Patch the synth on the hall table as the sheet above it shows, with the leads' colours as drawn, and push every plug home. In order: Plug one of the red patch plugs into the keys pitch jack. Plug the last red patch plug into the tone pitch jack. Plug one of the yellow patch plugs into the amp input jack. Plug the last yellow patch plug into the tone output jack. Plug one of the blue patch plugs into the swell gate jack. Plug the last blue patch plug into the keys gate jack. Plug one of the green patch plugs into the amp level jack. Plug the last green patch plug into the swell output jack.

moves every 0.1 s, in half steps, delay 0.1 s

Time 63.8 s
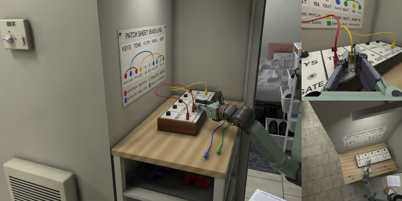C518 R552601527443506582582496557011e651661472

R498500500
hold
R498500500500500500500
hold
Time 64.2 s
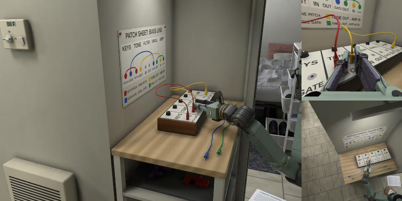C518 R552601527443506582582496557016e650661472

R500500500
hold
R502500498
R511492484e506498489
R520484472498498498500
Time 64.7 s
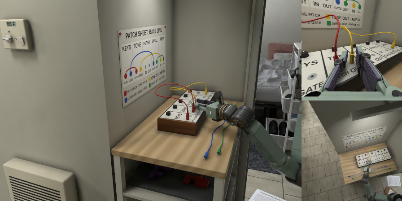C518 R552601527443506582582496557021e650661472

R521482478485492486500
R513484492471484475500e451452419
R513480502462478466500e416424401
R513478506459476461500e390394391
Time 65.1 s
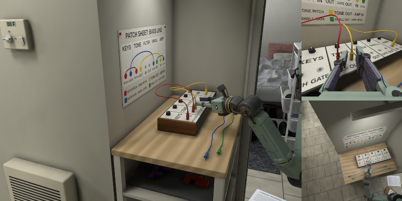C518 R556597523439524575577495564021e647656462

R516476507460474458500
R520476511462472456520
R525474518463470454500
R531472527465468451500
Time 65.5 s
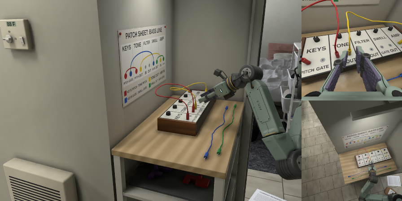C518 R559592525440562551561494579023e622629441

R541472539471466450500
R554472555475462452500e389324560
R568478573481456459500e418306563
R576488586487450470500e452290561
